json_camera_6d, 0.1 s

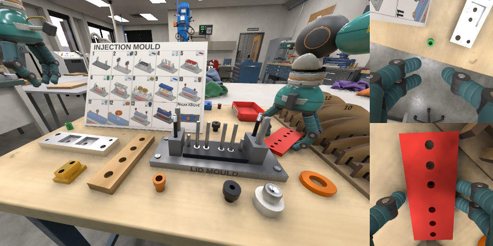R 278 41 350, 6 88 47, 57 35 -74, 59, tips 0 -41 145, 12 36 147, -12 36 147. L -400 -123 345, -1 88 47, 10 47 -88, 24, tips 0 21 146, 12 -20 147, -12 -20 147. Base. Head 8 28. Camera 1068, 0 -88 -47
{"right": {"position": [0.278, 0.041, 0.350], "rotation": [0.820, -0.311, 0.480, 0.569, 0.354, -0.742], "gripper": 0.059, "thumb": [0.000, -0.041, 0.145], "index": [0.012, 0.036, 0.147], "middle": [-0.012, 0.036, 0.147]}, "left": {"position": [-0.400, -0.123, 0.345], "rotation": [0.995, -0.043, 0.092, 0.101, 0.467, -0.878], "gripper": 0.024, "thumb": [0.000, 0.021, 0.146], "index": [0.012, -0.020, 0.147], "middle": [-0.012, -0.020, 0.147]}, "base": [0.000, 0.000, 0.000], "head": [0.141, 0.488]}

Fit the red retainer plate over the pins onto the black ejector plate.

{"right": {"position": [0.280, 0.044, 0.351], "rotation": [0.821, -0.311, 0.478, 0.566, 0.344, -0.749], "gripper": 0.051, "thumb": [0.000, -0.032, 0.144], "index": [0.012, 0.031, 0.146], "middle": [-0.012, 0.031, 0.146]}, "left": {"position": [-0.400, -0.123, 0.345], "rotation": [0.995, -0.043, 0.092, 0.101, 0.467, -0.878], "gripper": 0.024, "thumb": [0.000, 0.022, 0.146], "index": [0.012, -0.021, 0.147], "middle": [-0.012, -0.020, 0.147]}, "base": [0.000, 0.000, 0.000], "head": [0.142, 0.488]}
